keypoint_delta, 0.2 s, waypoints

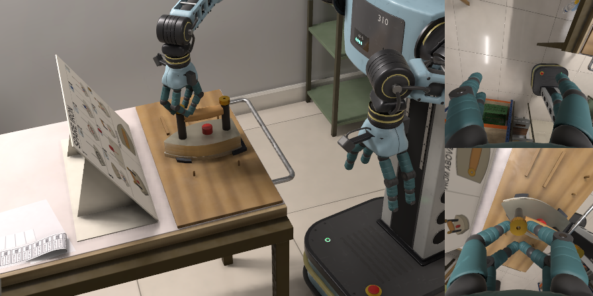R -151 904 1375, 0 100 0, 72 0 70, 21, tips 19 -18 131, 19 18 131, -19 6 127, -19 -6 127. L 239 779 920, 0 100 0, -44 0 90, 112, tips 19 66 131, 19 -66 131, -19 -66 131, -19 66 131. Base. Camera 1057, -4 60 80, 100 6 0

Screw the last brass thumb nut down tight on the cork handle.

R489499493504501527498501474t500510497i500483494m500495498r500505498 L500500500500500499500500500 B500500500
